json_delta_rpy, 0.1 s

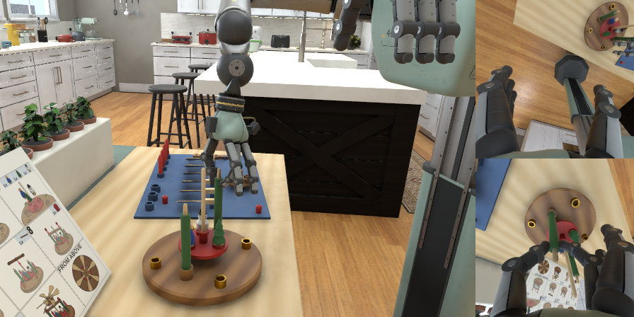R 508 -56 173, 16 16 -97, -53 84 5, 11, tips 0 -16 144, 23 79 144, 0 13 145, -23 78 145. L 418 301 478, 0 0 -100, 0 -100 0, 126, tips 0 76 145, 23 -74 147, 0 -74 147, -23 -74 147. Base. Camera 683 680 493, -26 -90 -34, -96 27 3

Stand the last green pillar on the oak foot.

{"right": {"position": {"x": -0.4, "y": -0.8, "z": -4.9}, "grip": 0.00}}
